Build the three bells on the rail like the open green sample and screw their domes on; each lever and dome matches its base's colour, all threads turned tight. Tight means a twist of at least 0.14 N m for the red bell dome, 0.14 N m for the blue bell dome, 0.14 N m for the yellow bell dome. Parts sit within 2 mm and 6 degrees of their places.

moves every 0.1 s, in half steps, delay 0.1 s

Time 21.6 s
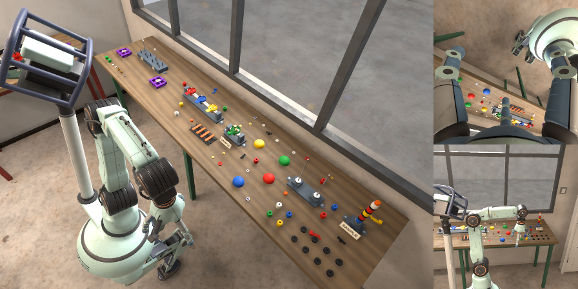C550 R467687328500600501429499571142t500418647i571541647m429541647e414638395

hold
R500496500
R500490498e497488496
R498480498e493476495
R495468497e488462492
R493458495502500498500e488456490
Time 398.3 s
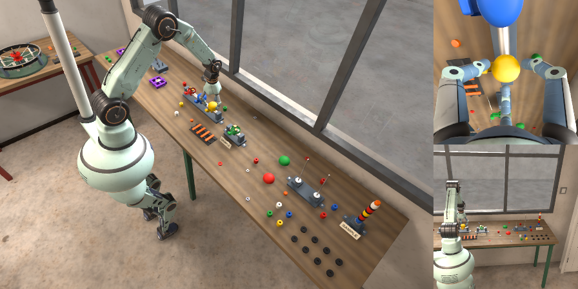C550 R496734519500600500599500517062t500461646i534519647m466520646e449606484

R502508500
R500504500
hold
hold
Rt500505500i495497500m504498500
hold
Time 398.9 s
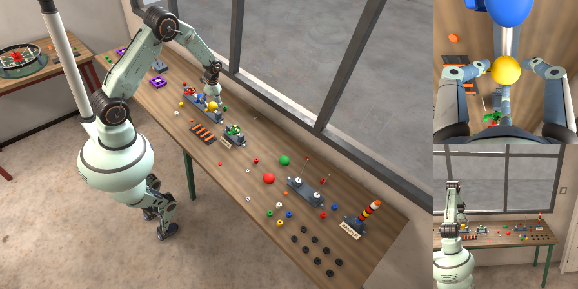C550 R496735519500600500598500521062t500461646i534519647m466520646e450607484

Rm504498500
Rt500505500i495497500m504498500
Rt500505500i495497500m504498500
Rt500499500i499500500m504497500
Rt500503499i495497498m504498499
Rt500508498i489493496m510494497
R500500500t500514496i483490493m515491494
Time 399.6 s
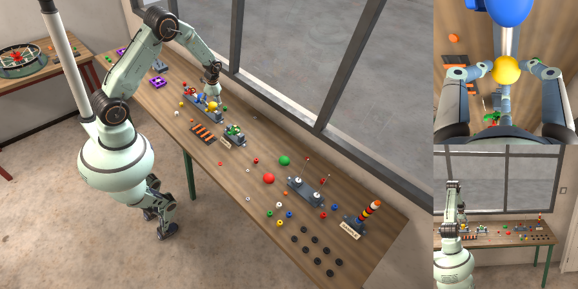C550 R496735519500600500598500521050t500467647i528516647m472516647e450607484

Rt500514496i482490493m516491494
R500500500500506500500
R500500500500542500500
R500500500500580500500
R500500500500598500500i483490493m515491494
R500500500500598500500
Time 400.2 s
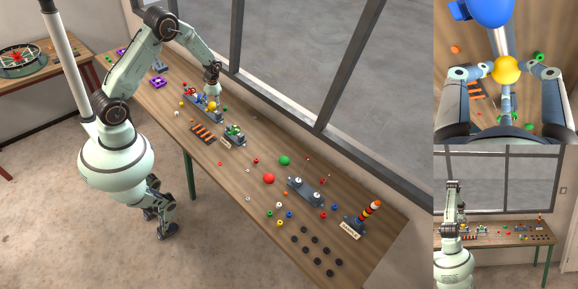C550 R496735519500600500600500490047t500468646i528516646m473516646e450607484

R500500500500600500500
R500500500502600500500
R500500500502602500500
R502500500500602500500
R502500500500602500500
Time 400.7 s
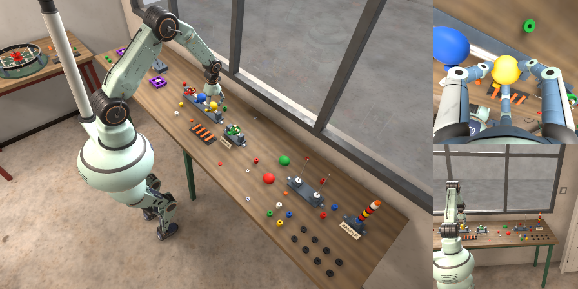C550 R496735519500600500543500410047t500468646i528515646m473516646e450607484

R500500500502600500500
R502500500502600500500
R502502498500594500500i482494494m513489495
R500504500500560500500i482498494m511486494
R498504500i482501495m510483494
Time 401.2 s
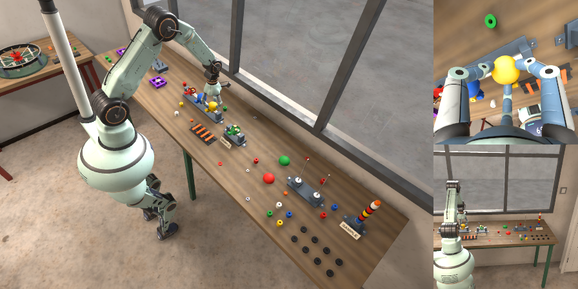C550 R497735519501600500459500409045t500470646i528508645m476521646e450607484

Rt500511496i480504495m509481494
Ri480505495m508480494
Rt500509497i485500496m508487496
Rt500503499i495501499m502495499
Rt500499500i502498500m499502500
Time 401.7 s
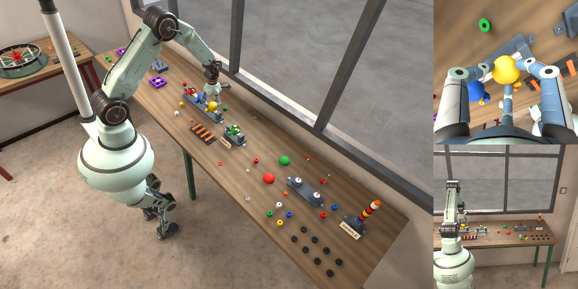C550 R497735519501600500456500410044t500469646i527512646m476520645e450607484

R500504500500502502500t500497500i504499500m497503500
R500504500t500496500i505500500m495503500
Rt500493500i507506500m491501501
Rt500493500i506508501m492499501
Rt500496500i502508501m494497501
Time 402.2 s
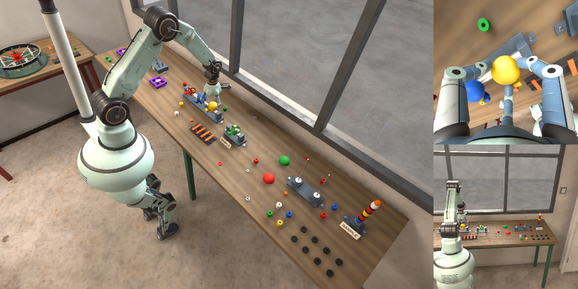C550 R496735519500600500455500411055t500464646i533512646m472523646e450607484

R500498500
R500490500
R500480500i499501500
R500468500
R500458500
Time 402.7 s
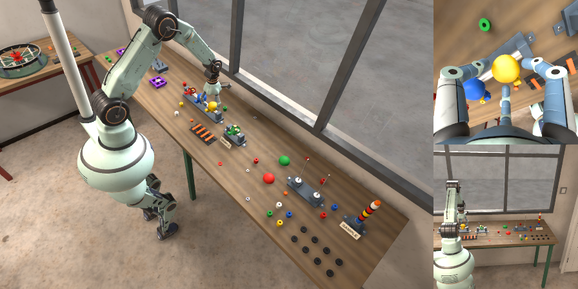C550 R496733519500600500455500411064t500460646i535520647m466520646e449606484

R500460500
R500468500
R500482500
hold
hold
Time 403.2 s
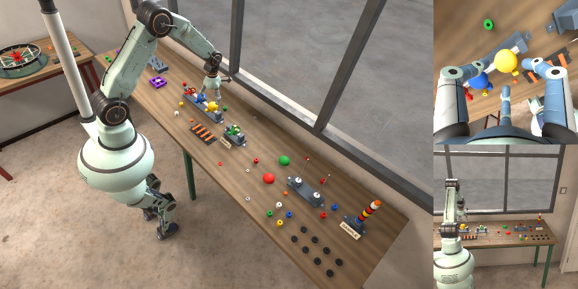C550 R496724519500600500455500411064t500460646i535520647m466520646e446601481

hold
R508498486t500498500i502501500m497501500
R518496468500496500500
R534494445500486500500
R548492423500472500500m499500500
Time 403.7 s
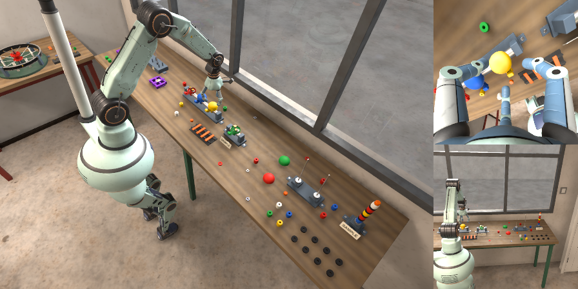C550 R499724514500600500457500410067t500458646i536521647m464521646e446601479

R559490405498450498500
R564488396498430498500
R567486391498418498500
R566486389498414500500
R566488389498412500500
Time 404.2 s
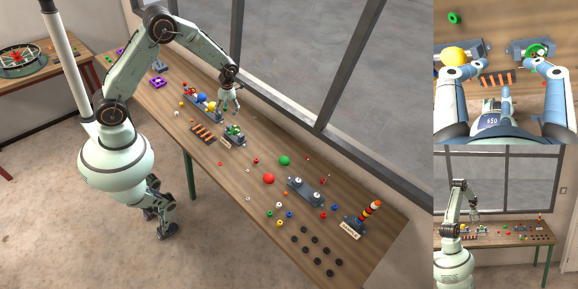C550 R516721488500600500513500401068t500458646i536521647m464521646e452600468

R565490394498412498500
R567490391498412498500
R567490391498412498500
R566494389498412500500
R567498391498412500500
